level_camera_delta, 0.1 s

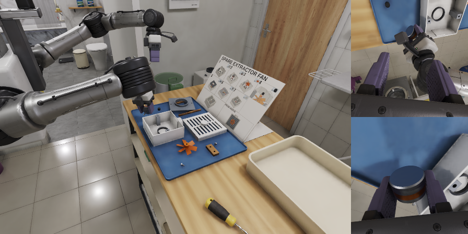R -141 525 814, 19 98 6, 93 -16 -32, 42. L -99 302 914, -1 96 -29, 20 -28 -94, 56. Base. Camera 598, 0 57 82, 100 -1 0

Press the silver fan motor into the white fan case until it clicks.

R501453488542493497492 L485551461466528497500 B500500500
